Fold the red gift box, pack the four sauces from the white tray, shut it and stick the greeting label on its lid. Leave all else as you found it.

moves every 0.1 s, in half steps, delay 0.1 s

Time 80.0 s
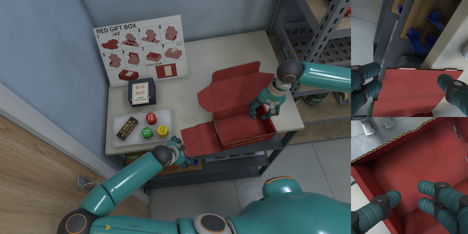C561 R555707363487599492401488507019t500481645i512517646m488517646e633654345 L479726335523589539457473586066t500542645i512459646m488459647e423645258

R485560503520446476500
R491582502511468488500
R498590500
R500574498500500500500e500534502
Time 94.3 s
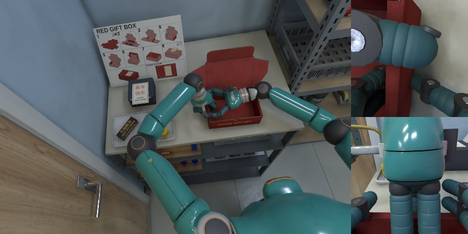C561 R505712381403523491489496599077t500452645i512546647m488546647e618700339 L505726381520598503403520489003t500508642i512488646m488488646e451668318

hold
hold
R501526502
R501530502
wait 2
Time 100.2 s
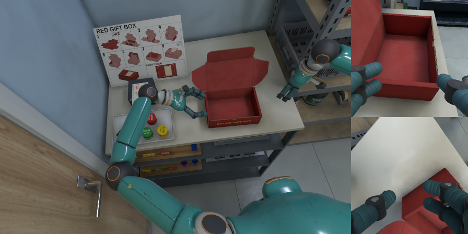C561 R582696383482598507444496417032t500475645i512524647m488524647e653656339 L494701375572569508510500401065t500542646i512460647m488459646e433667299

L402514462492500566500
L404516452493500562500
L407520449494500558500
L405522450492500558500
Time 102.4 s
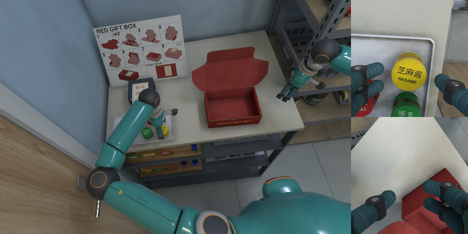C561 R582697383482598507444496417032t500475645i512524647m488524647e653656339 L456720358500600501511501401058t500538645i512463647m488462646e428659289

L500518500t500495500i500505500m500505500
L500508500t500495500i500505500m500505500
L500504500t500495500i500505500m500505500
R500500500 L500504500t500495500i500505500m500505500
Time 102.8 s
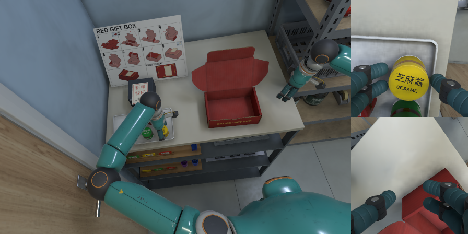C561 R582697383482598507444496417032t500475645i512524647m488524647e653656339 L456722358500600501511501401046t500532646i512468647m488468647e428659289

Lt500495500i500505500m500505500
Lt500495500i500505500m500505500
Lt500499500i500505500m500501500
Lt500495499i500504499m500504499
Lt500487496i500509497m500510497
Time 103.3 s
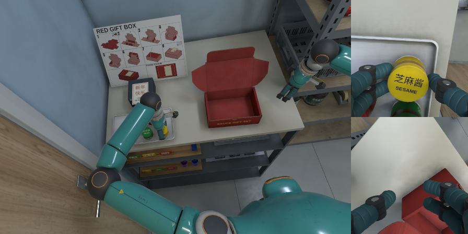C561 R582697383482598507444496417032t500475645i512524647m488524647e653656339 L456723358500600501511501401039t500529646i512473647m488471647e428660289

Lt500478492i500515495m500516495
L498498500t500478492i500516495m500516496
Lt500478492m500516496
Li500516496
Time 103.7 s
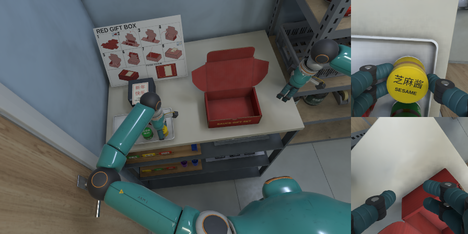C561 R582697383482598507444496417032t500475645i512524647m488524647e653656339 L456723358500600501511501401035t500526645i512474646m488473646e428660289

Lt500480493m500517496
hold
hold
L500478500
L507456504
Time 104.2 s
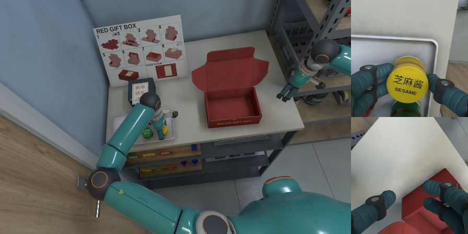C561 R582697383482598507444495417032t500475645i512524647m488524647e653656339 L456721358500600500511500401035t500526645i512474646m488473646e428659289

L538444521500502500500
L572442542
L594446555498504501500
L605450560500504502500e561494589
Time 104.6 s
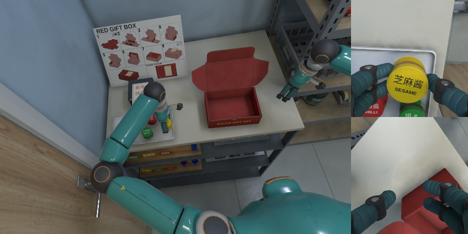C561 R582697383482598507444496417032t500475645i512524647m488524647e653656339 L466710364500600500510500400035t500526645i512474646m488473646e435658301

L607456561500504500500e570488585
L606458556500504500500
L615472542
L622490525
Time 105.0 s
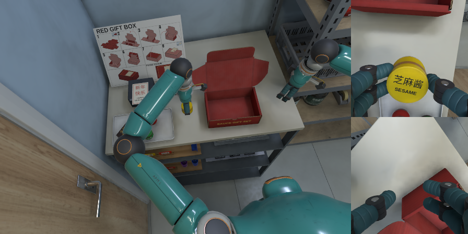C561 R582697383482598507444496417032t500475645i512524647m488524647e653656339 L490700377499600500507500400035t500526645i512474646m488473646e451656318

L628496516
L629500510
L630502507e586496543
L630504507e592494538
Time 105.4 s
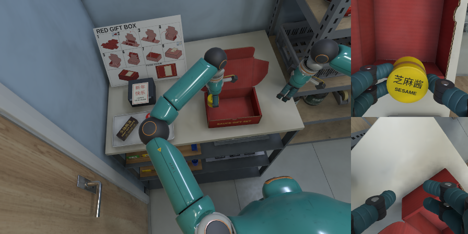C561 R582697383482598507444496417032t500475645i512524647m488524647e653656339 L519700380499600500507500400035t500526645i512474646m488473646e470656329

L619516508e591502532
L603534506e581514523
L561562504e544530513
L520584503e509544504
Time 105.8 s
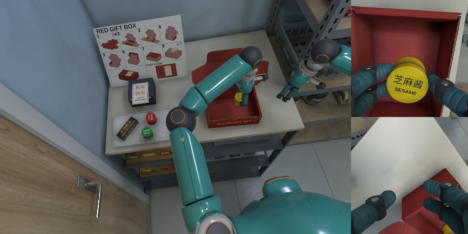C561 R582697383482598507444496417032t500475645i512524647m488524647e653656339 L543705382499600500507500400035t500526645i512474646m488473646e487659335

L500580500
L498560500t500485496i500512497m500513497
L500536500t500495499i500504499m500504499
L500518500t500501500i500499500m500499500
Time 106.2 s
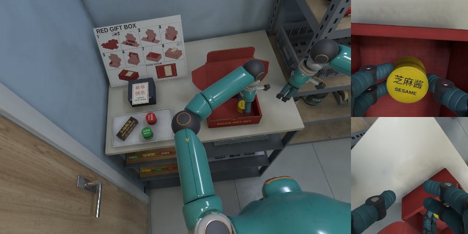C561 R582697383482598507444496417032t500475645i512524647m488524647e653656339 L544721382499600500507500400035t500526645i512474646m488473646e486667335

L500508500t500502500i500498500m500498500
Lt500502500i500497500m500497500
Lt500503500i500496500m500496500
Lt500506500i500494500m500494500
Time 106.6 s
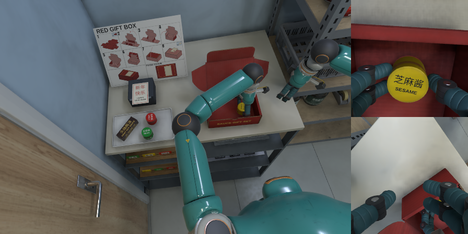C561 R582697383482598507444496417032t500475645i512524647m488524647e653656339 L544723382499600500507501400041t500529645i512471646m488470646e486667335

Li500496500m500496500
Lm500498500
hold
L498498500
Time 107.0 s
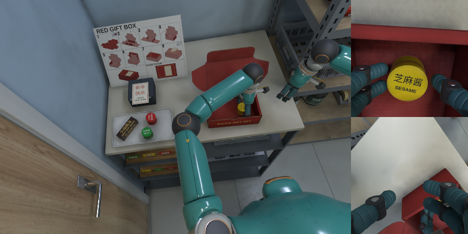C561 R582697383482598507444495417032t500475645i512524647m488524647e653656339 L544723382499600500507500400051t500535645i512467646m488466646e486667335

L500476500
L496450499t500501500i500499500
L480430497500504500500
L454422493500508500500t500503500i500497500m500498500
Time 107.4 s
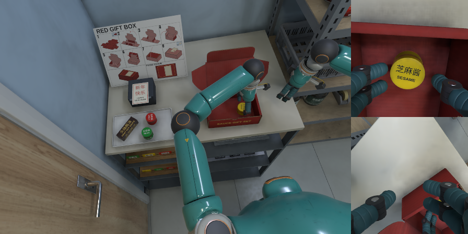C561 R582697383482598507444495417032t500475645i512524647m488524647e653656339 L542713382499600501506501400052t500535645i512466646m488466646e485662334

L415448488500514500500e429470479
L382480486500518500500t500504500i500496500m500496500e401486466
L366496482498520500500e395498456
L366498482498520500500t500504500i500496500m500496500e402500448
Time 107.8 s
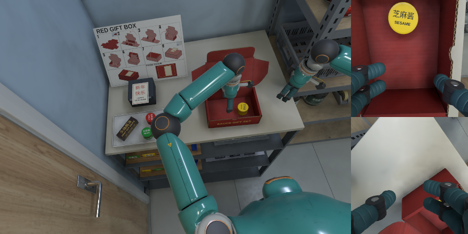C561 R582697383482598507444495417032t500475645i512524647m488524647e653656339 L519706379500600500493500400059t500539645i512463646m488463646e465659328

L368496483500520500500i500496500m500496500
L368498483500520500500
L367502487500526502500
L366500493500534502500
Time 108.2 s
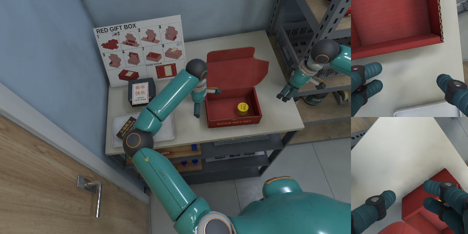C561 R582697383482598507444495417032t500475645i512524647m488524647e653656339 L489705375500600501476501403064t500541645i512459646m488460646e447659314

L365502496500538500500
L366504501500542500500e458492451
L368506501500544502500e469490460
L370504502501544502500
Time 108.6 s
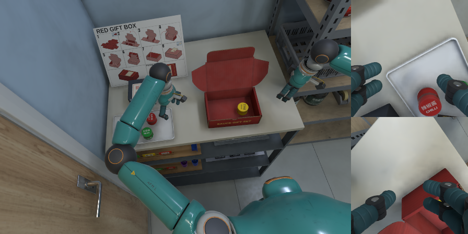C561 R582697383482598507444495417032t500475645i512524647m488524647e653656339 L459706375500600500448500415065t500541645i512459646m488459646e437657304

L393504501502538500500
L422502500500528500500
L459502500500514502500
L487500501
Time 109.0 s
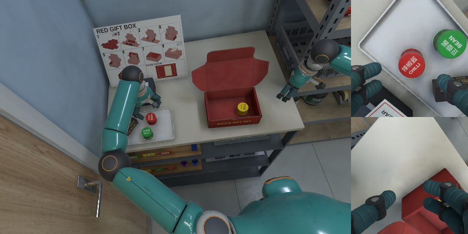C561 R582697383482598507444496417032t500475645i512524647m488524647e653656339 L441707374500600500431500428065t500541645i512459646m488459646e435658301

hold
hold
hold
hold
L501522496500520500500
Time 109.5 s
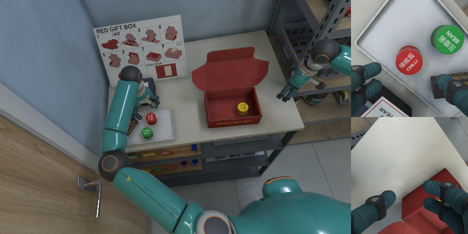C561 R582697383482598507444496417032t500475645i512524647m488524647e653656339 L441707375499600500431500428065t500541645i512459646m488459646e435658301

L501544494500536500500t500499500
L501554496500526500500t500495500i500504500m500504500
L502552500t500496500
L502542500t500495500i500505500m500505500
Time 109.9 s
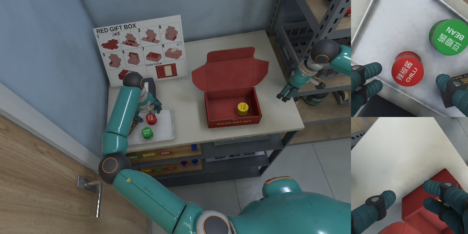C561 R582697383482598507444495417032t500475645i512524647m488524647e653656339 L441719374499600500419499441058t500538645i512462646m488462646e434662300

L500530500t500495500i500505500m500505500
L500518500t500495500i500505500m500505500
L500510500t500495500i500505500m500505500
Lt500495500i500505500m500505500
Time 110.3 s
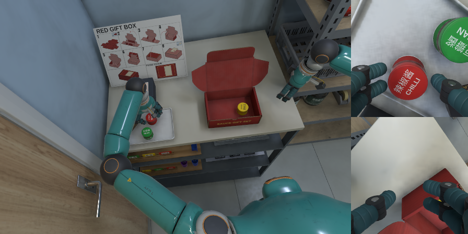C561 R582697383482598507444496417032t500475645i512524647m488524647e653656339 L441722374499600500419500441049t500533645i512467646m488467646e434664300

L500502500t500495500i500505500m500505500
Lt500495500i500505500m500505500
Lt500495500i500505500m500505500
Lt500501500i500505500m500499500
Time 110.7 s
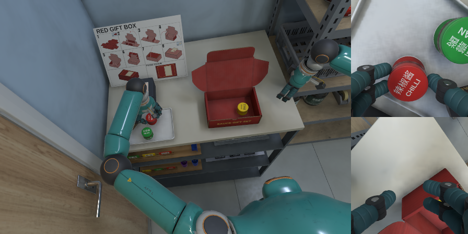C561 R582697383482598507444496417032t500475645i512524647m488524647e653656339 L441722374499600500419500441040t500529646i512472647m488471647e434664300

Lt500495499i500503499m500504499
L500496500t500487496i500509498m500510498
L500478500t500478493i500514496m500516496
L508458500500496500500t500478492i500516495m500517495
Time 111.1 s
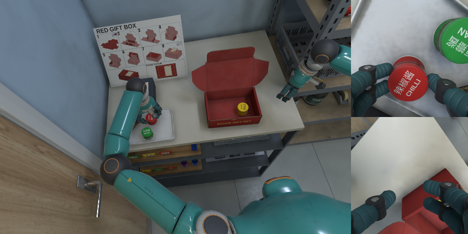C561 R582697383482598507444495417032t500475645i512524647m488524647e653656339 L441721374499600500419500441037t500527645i512473646m488472646e434663300

L542448504500476500500t500478492i500517495m500518495e508474508
L579448507500454500500
L601454510500442500500
L606464511498438500500
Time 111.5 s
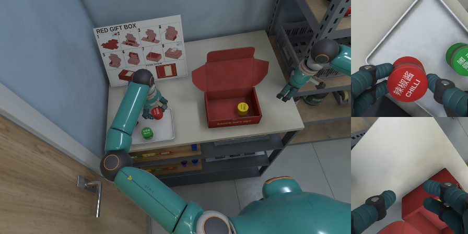C561 R582697383482598507444495417032t500475645i512524647m488524647e653656339 L456710375499600501440500420036t500526645i512474646m488472646e437659303

L606466511498438500500
L607466509500436500500
L609468510500436498500e541484543
L611470510500440498500
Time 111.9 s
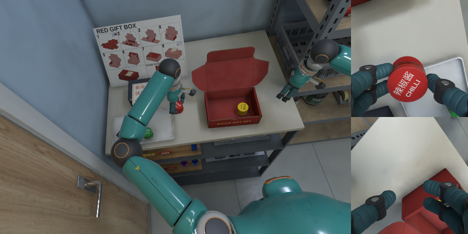C561 R582697383482598507444496417032t500475645i512524647m488524647e653656339 L480703378499600500484500401036t500526645i512474646m488472646e445657313

L621478510498456500500
L630490508498474500500
L632498509
L630504508
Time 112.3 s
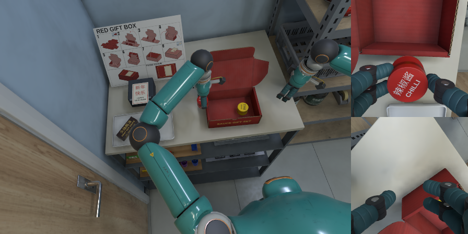C561 R582697383482598507444496417032t500475645i512524647m488524647e653656339 L512700380499600500506500400036t500526645i512474646m488472646e460656325

L622516507e581502540
L610532506e575508532
L567560506
L522588503
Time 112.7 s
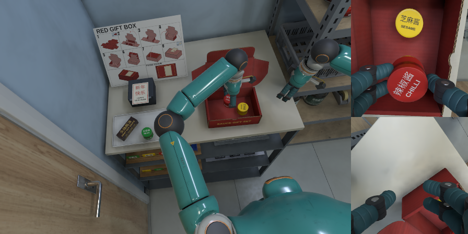C561 R582697383482598507444495417032t500475645i512524647m488524647e653656339 L531710381499600500506500400036t500526645i512474646m488472646e476659332

L500580500500498498500
L498560500t500484495i500512497m500513497
L498538500t500494498i500504499m500505499
L500520500t500501500i500499500m500499500
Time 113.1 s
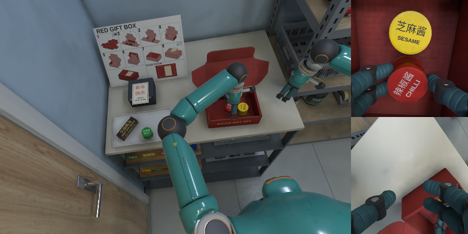C561 R582697383482598507444496417032t500475645i512524647m488524647e653656339 L531722381500600500507500400037t500527645i512474646m488472646e475667332

L500506500t500502500i500498500m500498500
L498504500t500503500i500497500m500497500
Lt500503500i500496500m500496500
Lt500505500i500494500m500495500
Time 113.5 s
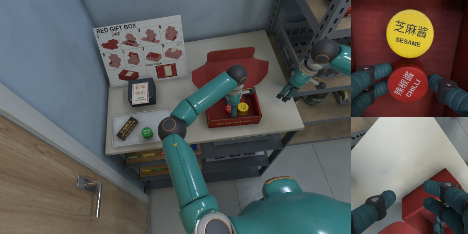C561 R582697383482598507444496417032t500475645i512524647m488524647e653656339 L531723381500600500506500400043t500530645i512470646m488469646e475668332

Lm500497500
Li500497500m500499500
L500496500i500499500
L500476500
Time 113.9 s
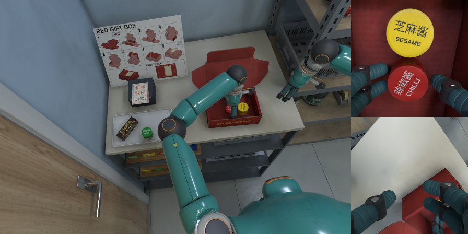C561 R582697383482598507444495417032t500475645i512524647m488524647e653656339 L531722381500600500506500400051t500534645i512466646m488466646e475668332

L498454500t500501500i500499500m500499500
L484430498
L465422494t500504500i500497500m500497500e474454490
L427446489e444466474
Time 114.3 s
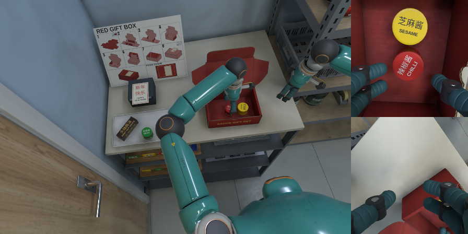C561 R582697383482598507444495417032t500475645i512524647m488524647e653656339 L527709380500600500506500400053t500535645i512465646m488465646e472660330

L391478482t500504500i500496500m500496500e419488460
L375494480500498500500t500503500e411496450
L375498480t500504500i500496500m500496500e417496445
L376496478
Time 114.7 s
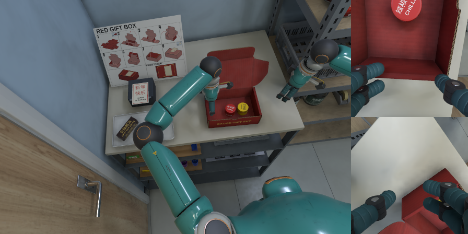C561 R582697383482598507444495417032t500475645i512524647m488524647e653656339 L501706376500600501508501400061t500540645i512462646m488462646e453658320

L378500475
L378502467500498502500
L378504460m500499500
L380504459500498500500
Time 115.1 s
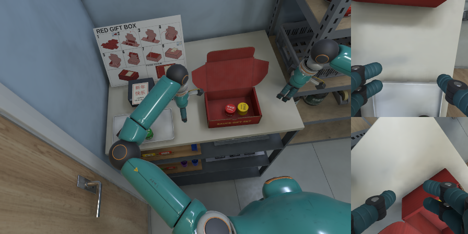C561 R582697383482598507444495417032t500475645i512524647m488524647e653656339 L470706368500600501508501400064t500542645i512460646m488460646e438658305

L382504459e452484425
L380504459500498500500e460480427
L384504460500496500500
L406504465
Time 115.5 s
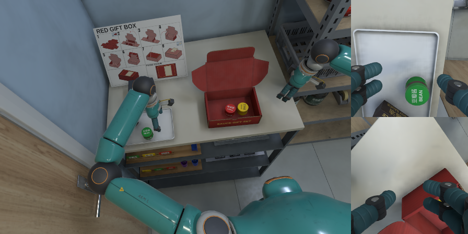C561 R582697383482598507444495417032t500475645i512524647m488524647e653656339 L448707360500600501510501401065t500542645i512460646m488459646e428654288

L430502475
L462500487
L488500497
hold
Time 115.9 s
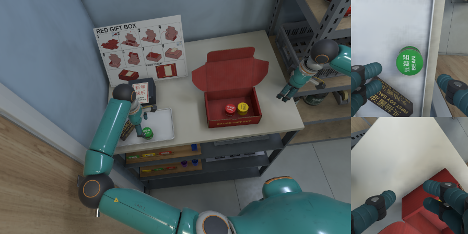C561 R582697383482598507444495417032t500475645i512524647m488524647e653656339 L438707357500600500510500401065t500542645i512460646m488459646e426653283

hold
hold
hold
L502520499
L505542497t500499500i500501500
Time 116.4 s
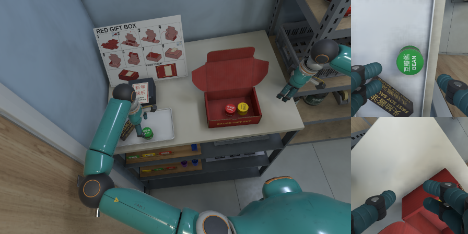C561 R582697383482598507444496417032t500475645i512524647m488524647e653656339 L438709357500600500510500401065t500542645i512460646m488459646e426654283

L502554499t500495500i500503500m500503500
L500554500t500496500
L500544498t500495500i500505500m500505500
L500530498t500495500i500505500m500505500
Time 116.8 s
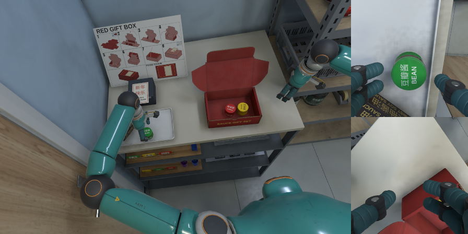C561 R582697383482598507444495417032t500475645i512524647m488524647e653656339 L438720356500600500510500401056t500537645i512464646m488463646e426657283

L500518500t500495500i500505500m500505500
L500510500t500495500i500505500m500505500
Lt500496500i500505500m500505500
L500502500t500496500i500505500m500505500
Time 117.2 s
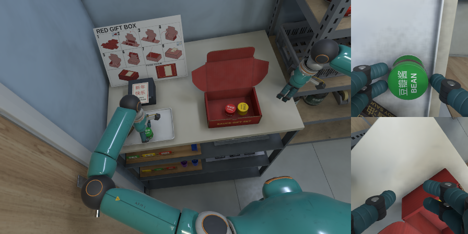C561 R582697383482598507444496417032t500475645i512524647m488524647e653656339 L438722356500600500510500401046t500532645i512468646m488468646e426658283

Lt500496500i500505500m500505500
Lt500496500i500505500m500505500
Lt500499500m500505500
Lt500496499m500503499
L500496500t500487497i500508498m500508498
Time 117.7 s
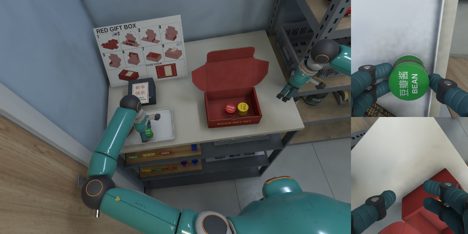C561 R582697383482598507444496417032t500475645i512524647m488524647e653656339 L438722356500600500510500401040t500530645i512473647m488472647e426658283

L502478500t500479493i500514496m500514496
L509458504t500478492i500516495m500515495
L545448519t500478492i500518495m500517495
L584448537500502500500t500479493e522494553
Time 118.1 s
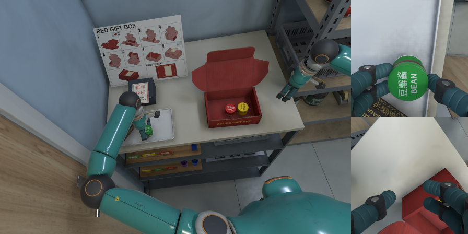C561 R582697383482598507444496417032t500475645i512524647m488524647e653656339 L442715358500600501510500401036t500527645i512473646m488473646e427657285

L608454546e533494570
L616462548498502501500
L618466549498504500500
L617466551500504500500
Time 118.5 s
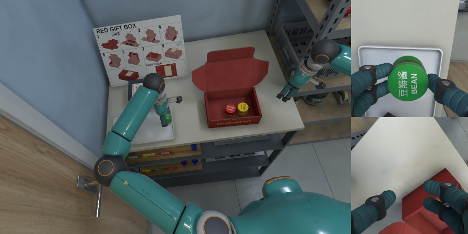C561 R582697383482598507444496417032t500475645i512524647m488524647e653656339 L468706369500600500508500400036t500527645i512473646m488473646e436657302

L618466549
L621470545500502500500
L627480535e576492568
L629496521e575494557
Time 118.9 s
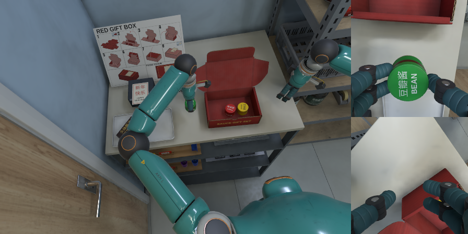C561 R582697383482598507444496417032t500475645i512524647m488524647e653656339 L498700379499600500507500400036t500527645i512473646m488473646e452656319

L624512513
L609530508
L567564504
L522588501
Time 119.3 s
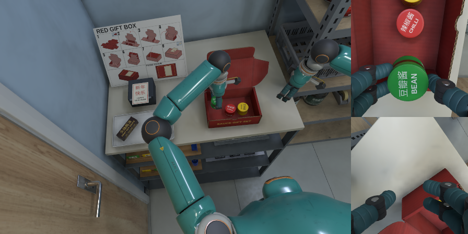C561 R582697383482598507444495417032t500475645i512524647m488524647e653656339 L517707380499600500507500400036t500527645i512473646m488473646e466660328

L500582500
L498562500t500484495i500513496m500512497
L500538500t500495499i500505499m500504499
L500518500t500501500i500499500m500499500
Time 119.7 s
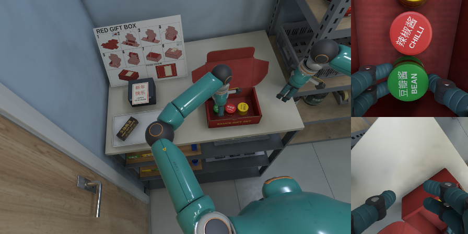C561 R582697383482598507444496417032t500475645i512524647m488524647e653656339 L517722380499600500507500400037t500528645i512473646m488473646e465667327

L500506500t500502500i500498500m500498500
L500504500t500502500i500497500m500497500
Lt500503500i500496500m500496500
Lt500505500i500495500m500495500
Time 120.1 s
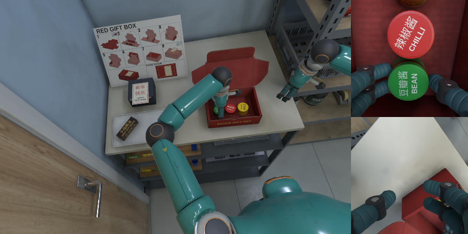C561 R582697383482598507444496417032t500475645i512524647m488524647e653656339 L517723380499600500507500400045t500531645i512469646m488469646e465668327

Lt500504500
Li500498500
L498496500
L498476500
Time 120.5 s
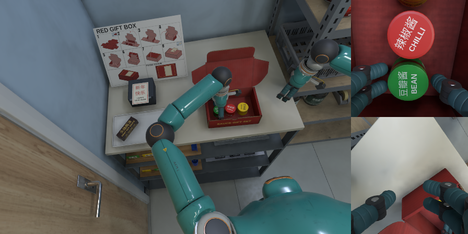C561 R582697383482598507444495417032t500475645i512524647m488524647e653656339 L517722380499600500507500400050t500534645i512467646m488466646e465668327

L498450500500502500500t500502500i500498500m500498500e498468500
L484430496500504500500
L467424492500508502500t500505500i500495500m500496500
L447448489501512502500t500504500i500496500
